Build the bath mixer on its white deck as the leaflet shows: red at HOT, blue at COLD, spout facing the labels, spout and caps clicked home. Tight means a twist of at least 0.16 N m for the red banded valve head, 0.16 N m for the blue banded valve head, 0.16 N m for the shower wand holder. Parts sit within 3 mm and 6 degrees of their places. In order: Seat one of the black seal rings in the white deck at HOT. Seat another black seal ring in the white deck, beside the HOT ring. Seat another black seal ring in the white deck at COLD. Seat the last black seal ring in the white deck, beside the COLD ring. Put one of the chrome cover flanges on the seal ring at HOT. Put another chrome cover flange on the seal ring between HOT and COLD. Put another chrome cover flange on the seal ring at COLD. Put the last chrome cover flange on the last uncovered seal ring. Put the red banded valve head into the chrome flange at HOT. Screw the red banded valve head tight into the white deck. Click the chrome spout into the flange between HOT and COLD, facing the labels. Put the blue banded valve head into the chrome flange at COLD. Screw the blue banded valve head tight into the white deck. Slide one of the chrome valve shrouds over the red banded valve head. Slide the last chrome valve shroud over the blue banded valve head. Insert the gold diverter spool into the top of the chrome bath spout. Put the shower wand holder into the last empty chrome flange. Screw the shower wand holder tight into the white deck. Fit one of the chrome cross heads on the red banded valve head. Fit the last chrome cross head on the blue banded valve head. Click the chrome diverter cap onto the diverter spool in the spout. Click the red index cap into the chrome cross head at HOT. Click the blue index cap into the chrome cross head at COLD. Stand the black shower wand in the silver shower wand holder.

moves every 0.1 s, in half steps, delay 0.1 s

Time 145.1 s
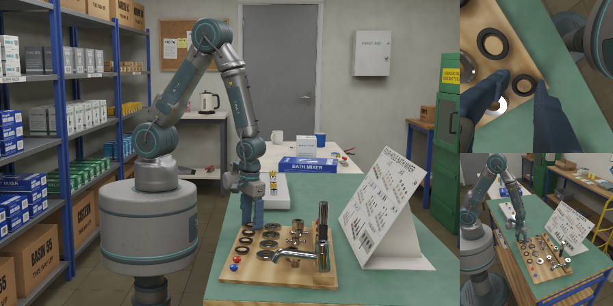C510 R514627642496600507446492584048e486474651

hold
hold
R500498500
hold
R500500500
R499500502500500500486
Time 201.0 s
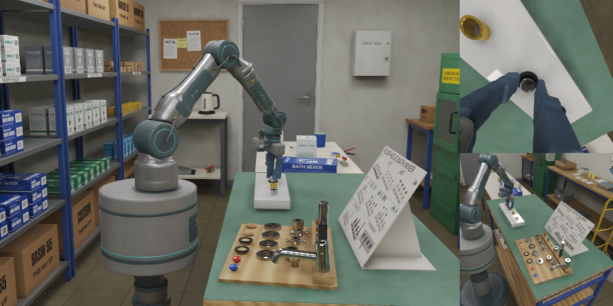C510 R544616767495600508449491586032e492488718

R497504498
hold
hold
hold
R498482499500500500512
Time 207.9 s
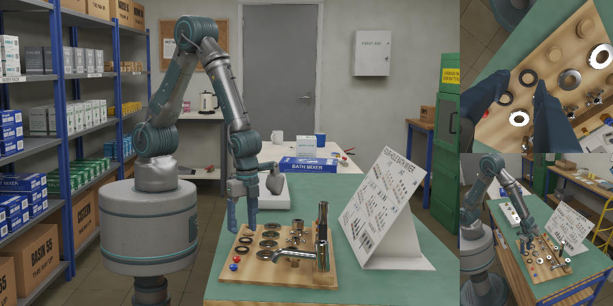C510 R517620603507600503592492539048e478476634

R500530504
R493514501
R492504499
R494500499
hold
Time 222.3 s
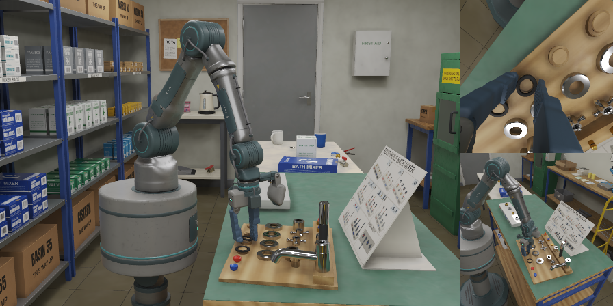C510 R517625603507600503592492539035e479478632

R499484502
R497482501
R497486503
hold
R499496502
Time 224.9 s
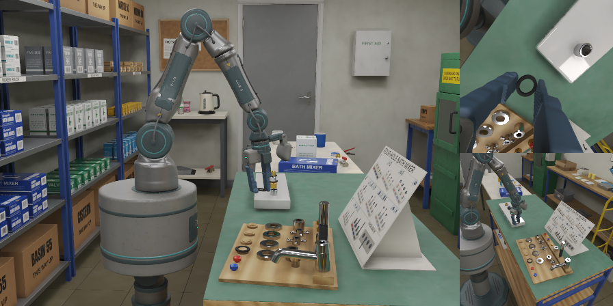C510 R533607685513599505591486539035e472465677

R521486605
R521486604503500497500
R519486604
R519486604503500497500
R518486601
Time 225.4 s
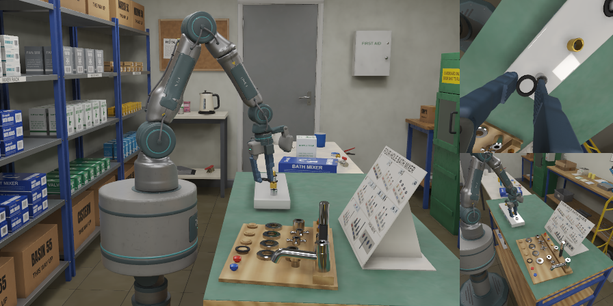C510 R538604712515599505591485539035e474466688

R518488592503500497500
R516488581
R511490566
R510492554
R506494537503498499500
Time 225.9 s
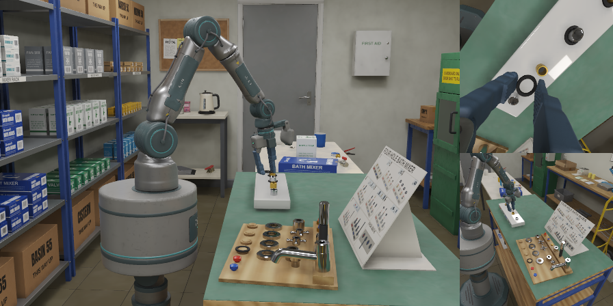C510 R542602732516599506591483538035e476469696

R503494523
R501494509503500499500
R499496502
hold
R498498499
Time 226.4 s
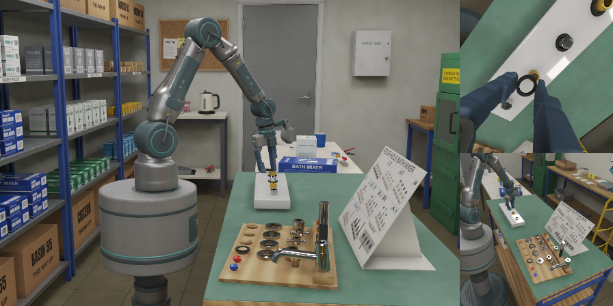C510 R543601735516598507591482539035e476469697

hold
hold
R497498497
R498498495
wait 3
R506510502498500506500
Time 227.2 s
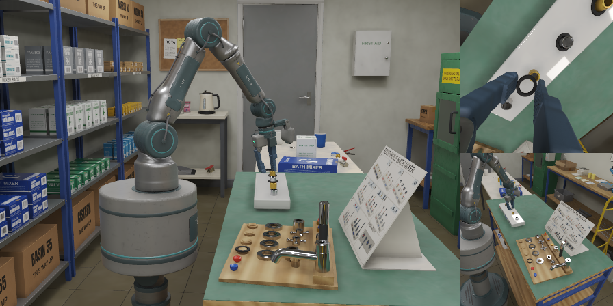C510 R543601735516598507591482539035e476469697

R513526505495500513500
R524542510491500520500
R526546511491500522500
R518540508492500518500
R510532502496500509500
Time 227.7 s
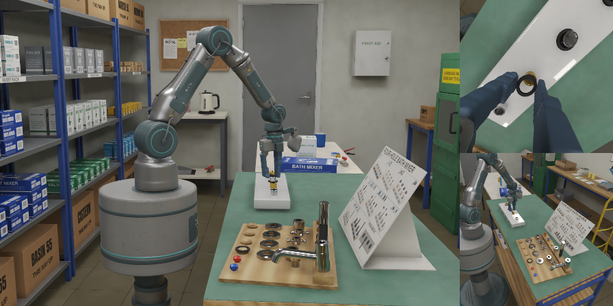C510 R548610737502600500592498539035e490479704

R503520499498500504500
R498514499
R498506499
R496502498
R495500496
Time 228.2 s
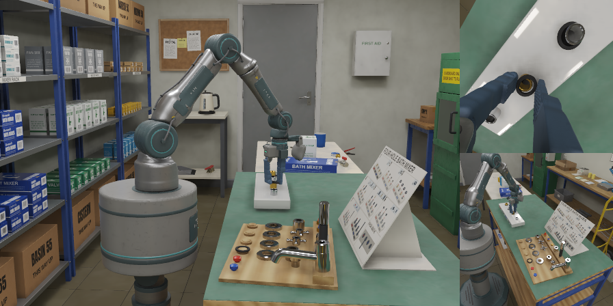C510 R549615738498600499592502539036e493482706

R493500495
R493500495
R493498497500500500512
hold
hold
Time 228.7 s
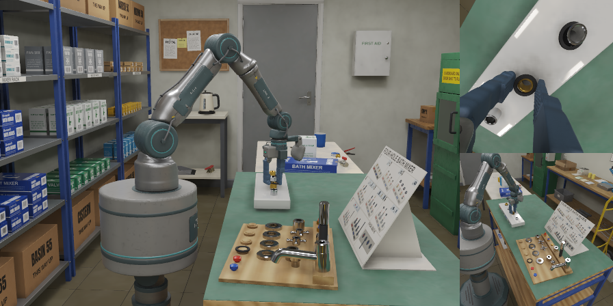C510 R548616738499600499592502539039e493482706

hold
hold
hold
R493498495
R493496495
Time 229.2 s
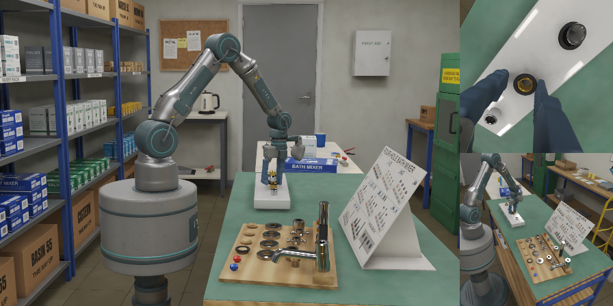C510 R549615738499600499592501539050e493482706

hold
R494496498
hold
hold
R497496497
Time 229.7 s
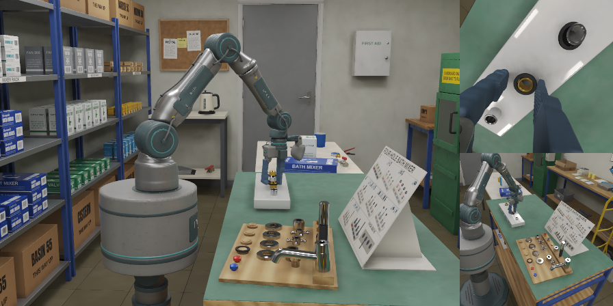C510 R549615738499600499592501539050e493481706

R499496497
R501496498
R502496501
R502496501
hold
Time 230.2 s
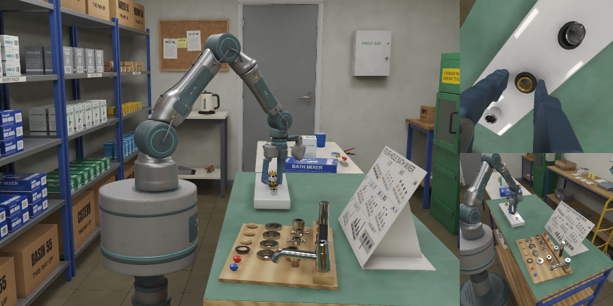C510 R549615738498600499592502539050e493482706

hold
hold
R501478498
R500460489501502498497
R489454454501504498500
R475464416501508498500
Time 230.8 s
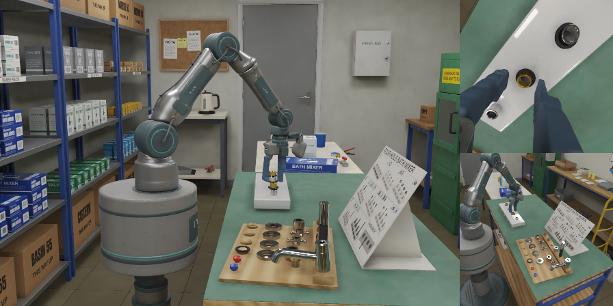C510 R549610736499600499592501538048e490478702

R468478394501512498500
R468490389501512498500
R469496387500512500500
R467496385500512500500
R467498385499512497500
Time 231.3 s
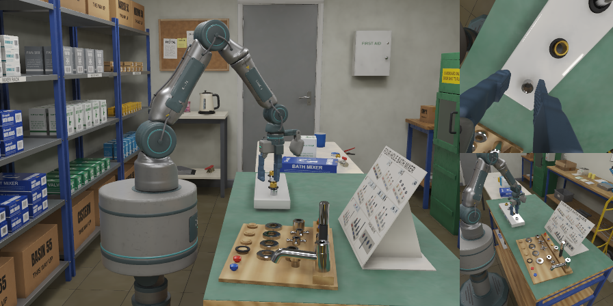C510 R542606709500600501596499529047e482470687

R467498384499512498500
R469498384499512498500
R469498383498512500500
R466498384498512500500
R468498386496512497500
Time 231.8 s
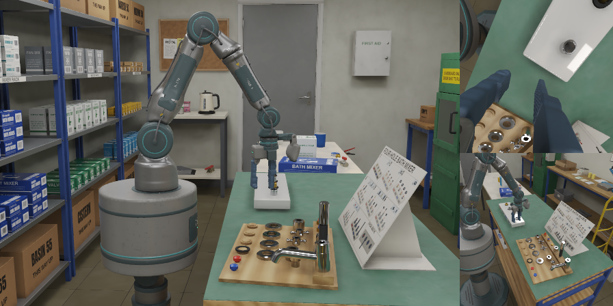C510 R534606679502600502598498518047e475466674

R467498385496512497500
R467498386498512498500
R469498385498512498500
R468500384496512500500
R468500385496512500500
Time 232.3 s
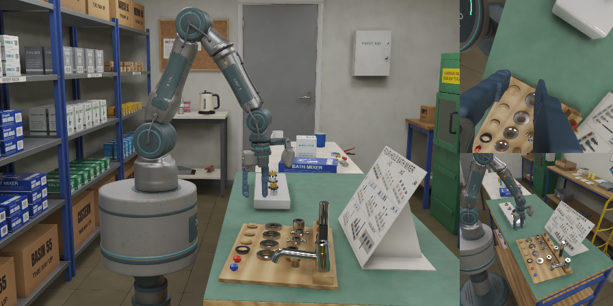C510 R526606650505600502600495508047e470464662

R467498386498512500500
R467498384498514498500
R466498385496512498500
R467500386496512500500
R467502387496512500500
